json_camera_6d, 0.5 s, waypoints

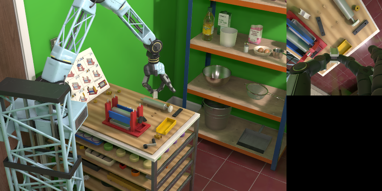R 66 -33 2226, 6 85 52, 98 -14 12, 15, tips 0 -21 175, 30 94 176, 0 17 177, -30 102 174. Base. Camera 1347, 0 -86 -51
{"arm": {"position": [0.066, -0.033, 2.226], "rotation": [-0.172, -0.508, 0.844, 0.984, -0.137, 0.118], "gripper": 0.015, "thumb": [0.000, -0.021, 0.175], "index": [0.030, 0.094, 0.176], "middle": [0.000, 0.017, 0.177], "ring": [-0.030, 0.102, 0.174]}, "base": [0.000, 0.000, 0.000]}

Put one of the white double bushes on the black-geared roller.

{"arm": {"position": [-0.016, -0.010, 2.180], "rotation": [0.430, -0.458, 0.778, 0.901, 0.173, -0.397], "gripper": 0.000, "thumb": [0.000, -0.013, 0.172], "index": [0.030, 0.094, 0.176], "middle": [0.000, 0.005, 0.172], "ring": [-0.030, 0.109, 0.170]}, "base": [0.000, 0.000, 0.000]}
